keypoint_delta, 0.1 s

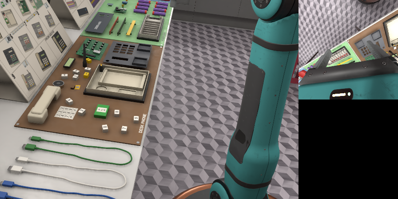R 147 419 1262, 0 100 0, -45 0 -89, 110. Camera 635, 5 57 82, 100 -8 0

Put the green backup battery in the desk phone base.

R500500500481501465517501536
